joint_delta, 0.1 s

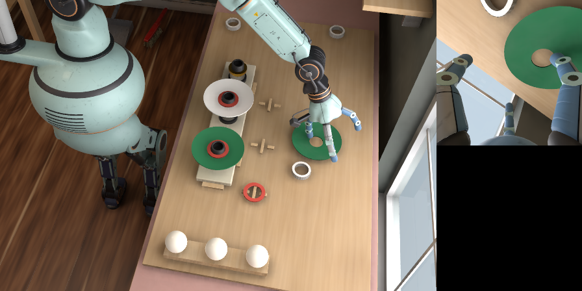R joints 94 66 66 -6 24 -92, -123 -744 69, -19 -41 -89, 97 4 -22, 139, tips 0 -76 147, 70 42 145, -65 38 146. Torso joints 283. Base. Camera -1001 -625 1187, 57 14 -81, 23 -97 -1

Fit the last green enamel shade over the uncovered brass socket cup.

R507511444567611423503t500487496i508504497m488507496
